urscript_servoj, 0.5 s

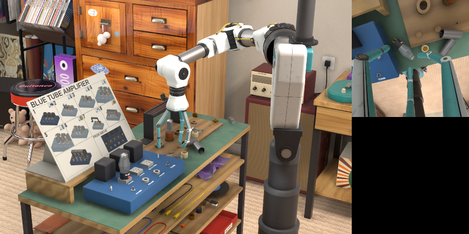R joints 68 66 -85 114 -104 80 28, 392 -263 85, -1 0 -100, -93 -36 1, 75, tips 0 -73 202, 25 15 200, -25 14 200. Torso joints 488. Base. Camera 149 1747 992, 12 -92 -37, -99 -13 1
servoj([1.1869, 1.1594, -1.4921, 1.9939, -1.8207, 1.3970, 0.4868])
rq_move(146)
set_thumb([0.000, -0.073, 0.202])
set_index([0.025, 0.015, 0.200])
set_middle([-0.025, 0.014, 0.200])
set_torso([0.488])
set_base([0.000, 0.000, 0.0000])

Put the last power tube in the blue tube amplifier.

servoj([1.1473, 1.1673, -1.4806, 2.0072, -1.8558, 1.3705, 0.7613])
rq_move(139)
set_thumb([0.000, -0.081, 0.202])
set_index([0.026, 0.015, 0.200])
set_middle([-0.025, 0.015, 0.200])
